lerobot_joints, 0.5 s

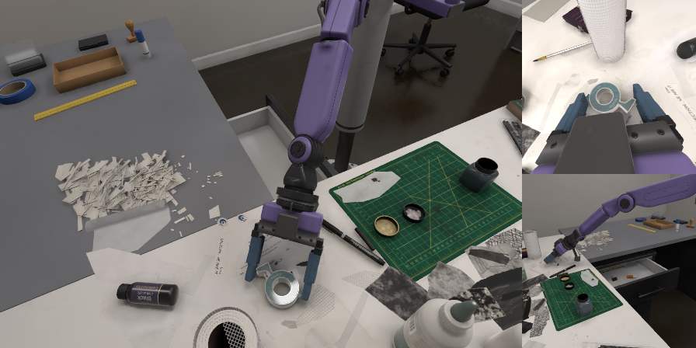R joints -41 -4 100 28 -66 -2 65, 583 566 210, 54 57 -61, 73 -69 0, 85. Camera 650 738 691, -21 -62 -75, -91 40 -8
{"j1.pos": -40.6, "j2.pos": -3.7, "j3.pos": 100.2, "j4.pos": 28.5, "j5.pos": -65.9, "j6.pos": -2.0, "j7.pos": 64.5, "grip.pos": 90}

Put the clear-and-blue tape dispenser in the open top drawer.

{"j1.pos": -49.2, "j2.pos": 8.5, "j3.pos": 93.4, "j4.pos": 39.0, "j5.pos": -63.3, "j6.pos": -7.4, "j7.pos": 57.8, "grip.pos": 86}
